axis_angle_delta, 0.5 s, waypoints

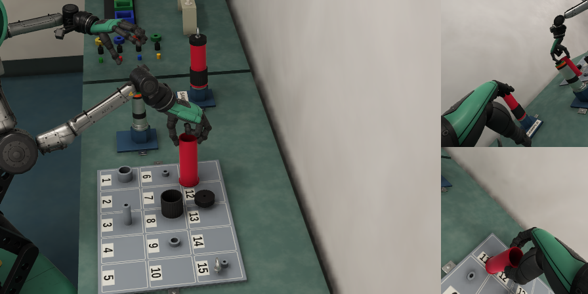R 429 -459 132, 0 0 -100, 92 -40 0, 39, tips 15 19 124, 24 72 125, 6 74 125, -10 40 60, -21 40 55. L 571 -13 156, 26 -66 -70, -26 65 -71, 96, tips 15 12 123, 21 -106 124, 4 -106 125, -12 -107 122, -28 -104 102. Base. Camera -525 -1660 1184, 54 61 -58, 75 -67 0

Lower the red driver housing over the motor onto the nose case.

right position: 0.2 1.6 5.4; rotation: 0.00 0.02 1.00 4.0; gripper: 2.4; thumb: 0.1 2.0 -0.4; index: -0.1 -0.9 -0.2; middle: 0.0 -1.1 -0.3; ring: 0.0 0.1 -0.3; little: 0.0 0.1 -0.3
left position: 0.0 0.0 0.0
base: 0.0 0.0 0.0
